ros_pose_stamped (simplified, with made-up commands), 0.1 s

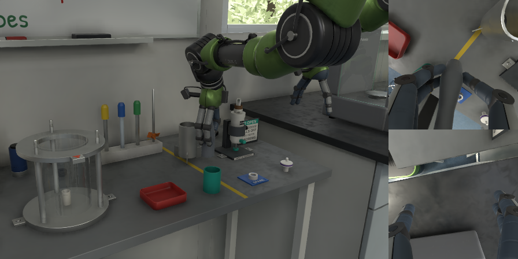R 600 -221 145, 0 0 -100, 100 0 0, 126, tips 0 -75 146, 12 74 147, -12 74 147. L 561 191 102, -7 9 -99, 60 -80 -12, 24, tips 0 20 144, 12 -20 146, -12 -21 146. Base. Camera -256 707 436, 83 -48 -31, -49 -87 3
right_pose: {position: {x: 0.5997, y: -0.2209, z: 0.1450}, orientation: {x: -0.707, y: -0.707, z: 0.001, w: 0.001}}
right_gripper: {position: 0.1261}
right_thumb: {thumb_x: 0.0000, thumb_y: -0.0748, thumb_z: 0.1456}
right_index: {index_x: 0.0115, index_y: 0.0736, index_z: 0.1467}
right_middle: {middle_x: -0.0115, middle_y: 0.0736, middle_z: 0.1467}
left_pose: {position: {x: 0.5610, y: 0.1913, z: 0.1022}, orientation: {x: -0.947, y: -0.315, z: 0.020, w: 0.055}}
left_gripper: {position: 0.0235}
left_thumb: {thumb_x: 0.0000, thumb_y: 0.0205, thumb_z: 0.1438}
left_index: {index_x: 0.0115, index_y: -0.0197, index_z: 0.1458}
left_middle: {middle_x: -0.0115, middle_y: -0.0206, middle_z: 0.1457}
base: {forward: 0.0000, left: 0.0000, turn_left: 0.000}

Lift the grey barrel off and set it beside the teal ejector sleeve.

right_pose: {position: {x: 0.5998, y: -0.2210, z: 0.1451}, orientation: {x: -0.707, y: -0.707, z: 0.001, w: 0.001}}
left_pose: {position: {x: 0.5612, y: 0.1908, z: 0.0615}, orientation: {x: -0.947, y: -0.315, z: 0.018, w: 0.054}}
left_gripper: {position: 0.0089}
left_thumb: {thumb_x: 0.0000, thumb_y: -0.0164, thumb_z: 0.1233}
left_index: {index_x: 0.0115, index_y: 0.0154, index_z: 0.1263}
left_middle: {middle_x: -0.0115, middle_y: 0.0145, middle_z: 0.1262}
base: {forward: 0.0001, left: 0.0000, turn_left: 0.000}
